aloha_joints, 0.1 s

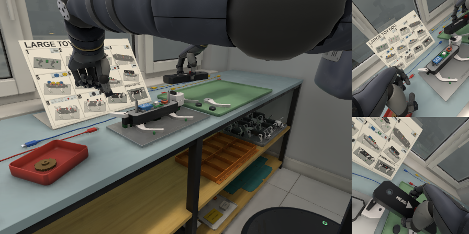R joints 82 42 -83 110 49 -101 99, 553 -201 851, -1 0 -100, 80 -59 -1, 52, tips 15 13 124, 24 80 125, 6 80 125, -10 43 56, -22 42 51. L joints 86 46 -83 72 105 -59 -16, 651 225 872, -11 -13 -99, -76 65 0, 12, tips 18 -28 107, 18 -66 108, 7 -43 74, -10 -40 66, -21 -39 60. Torso joints 562. Base. Camera 337 670 1024, 27 -89 -37, -96 -29 2
[1.499, 0.796, -1.450, 1.253, 1.836, -1.035, -0.287, 0.12, 0.018, -0.028, 0.107, 0.018, -0.066, 0.108, 0.007, -0.043, 0.074, -0.010, -0.040, 0.066, -0.021, -0.039, 0.060, 1.439, 0.731, -1.457, 1.923, 0.861, -1.770, 1.737, 0.54, 0.015, 0.013, 0.124, 0.024, 0.080, 0.125, 0.006, 0.080, 0.125, -0.010, 0.043, 0.056, -0.022, 0.042, 0.051, 0.562, 0.000, 0.000, 0.000]

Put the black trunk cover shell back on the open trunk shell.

[1.494, 0.797, -1.450, 1.254, 1.835, -1.030, -0.289, 0.12, 0.018, -0.028, 0.107, 0.017, -0.066, 0.108, 0.007, -0.043, 0.075, -0.010, -0.040, 0.066, -0.021, -0.039, 0.059, 1.451, 0.581, -1.471, 1.817, 0.854, -1.764, 1.730, 0.38, 0.017, 0.047, 0.116, 0.023, 0.064, 0.123, 0.006, 0.063, 0.121, -0.011, 0.043, 0.056, -0.021, 0.041, 0.051, 0.565, 0.000, 0.000, 0.000]
